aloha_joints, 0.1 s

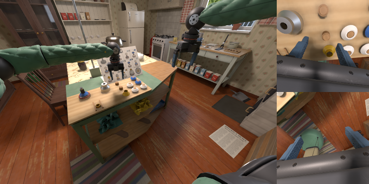R joints -15 126 23 119 123 -78 37, 602 -399 1054, 0 0 -100, 0 -100 0, 110. L joints 101 25 -97 92 -80 87 -113, 804 -7 901, 0 0 -100, 0 -100 0, 72. Torso joints 487. Camera 140 -22 1262, 77 -18 -62, -23 -97 0
[1.762, 0.436, -1.695, 1.614, -1.403, 1.524, -1.979, 0.65, -0.254, 2.198, 0.405, 2.076, 2.146, -1.360, 0.653, 1.00, 0.487]

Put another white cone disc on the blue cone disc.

[1.755, 0.344, -1.701, 1.538, -1.401, 1.508, -1.964, 0.65, -0.255, 2.197, 0.404, 2.077, 2.146, -1.359, 0.653, 1.00, 0.488]
